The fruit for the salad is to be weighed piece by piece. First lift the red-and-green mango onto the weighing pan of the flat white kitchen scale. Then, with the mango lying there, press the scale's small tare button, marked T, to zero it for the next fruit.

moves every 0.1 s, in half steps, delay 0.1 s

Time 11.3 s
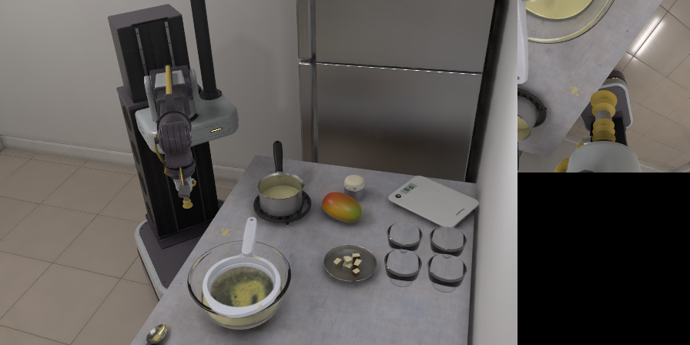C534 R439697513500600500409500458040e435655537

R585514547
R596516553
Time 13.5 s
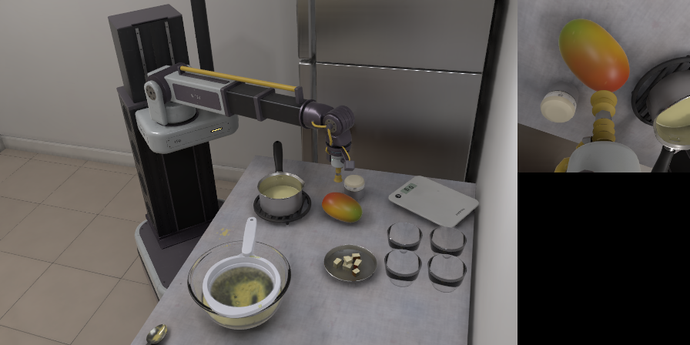C534 R539725568500600500409500458040e520678584

R506520505
R502508501
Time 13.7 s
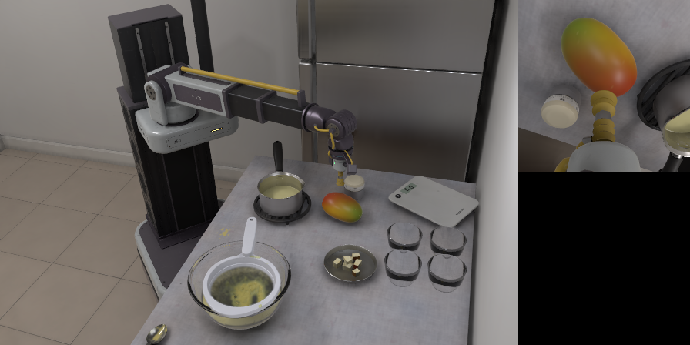C534 R540728568500600500409500458040e522681585

hold
hold
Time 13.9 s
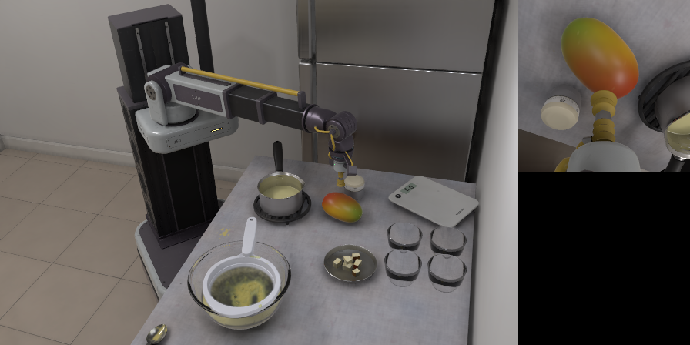C534 R540728568500600500409500458040e522682585

R501512498500500500460
R504524498
R507540498
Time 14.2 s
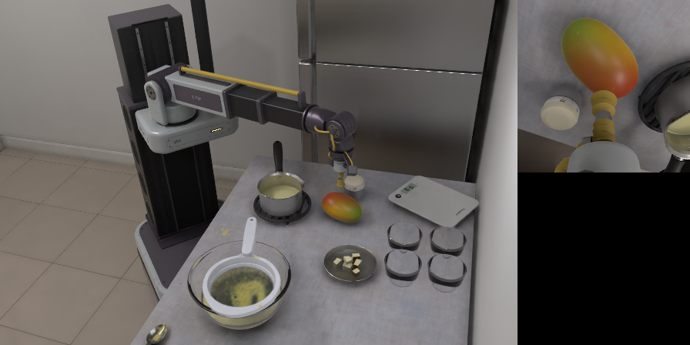C534 R540729568500600500409500458040e522683585

R507546498
R504546498
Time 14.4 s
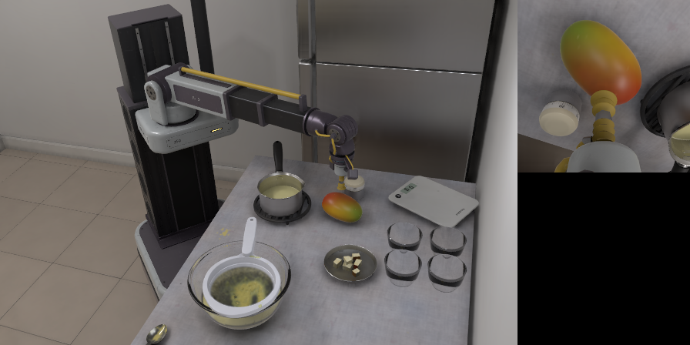C534 R541732568500600500409500458000e522685585

R501538498
R500526500
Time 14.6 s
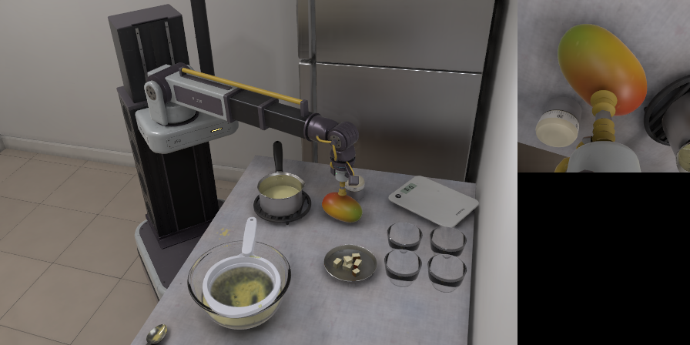C534 R541736568500600500409500458000e523690585

R500518500
hold
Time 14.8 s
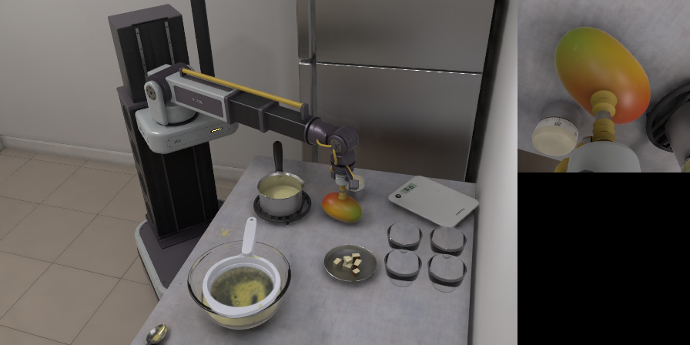C534 R541740568500600500409500458000e523692585

hold
hold
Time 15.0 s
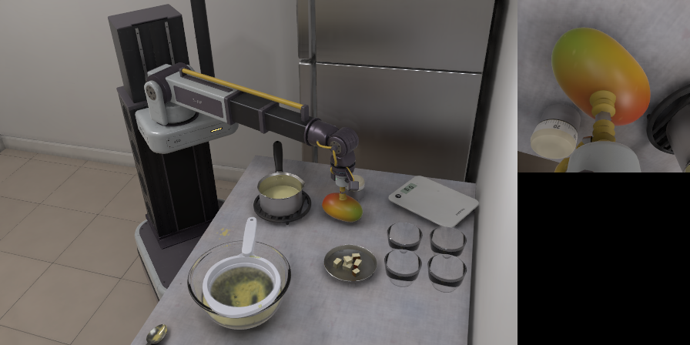C534 R541741568500600500409500458000e523693585

R500502500
hold
R500496500
R500484500
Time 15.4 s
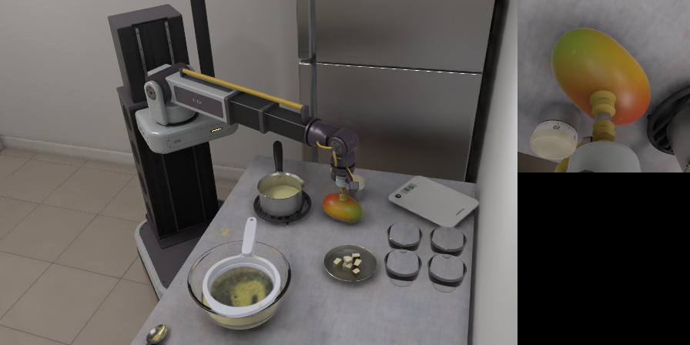C534 R542741568500600500409500458000e523693585

R503464500
R509438502
